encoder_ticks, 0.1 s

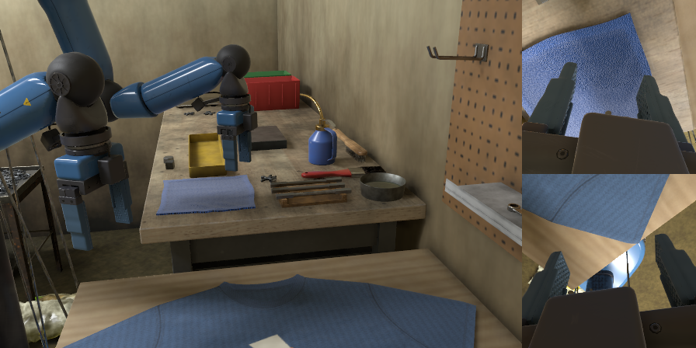R joints -19 16 98 0 -112 9, 503 -70 133, 4 1 -100, 17 -99 -1, 84. L joints 22 8 104 0 -112 -14, 448 365 105, 1 0 -100, 15 -99 0, 60. Torso joints 832. Base. Camera 1074 -504 450, -51 79 -33, 84 54 -3
1831,2231,3167,2048,772,2152,84,2301,2143,3230,2051,776,1891,60,832,0,0,2048

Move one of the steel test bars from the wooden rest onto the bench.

1844,2255,3122,2050,770,2038,44,2335,2209,3123,2049,812,1953,27,832,0,0,2048
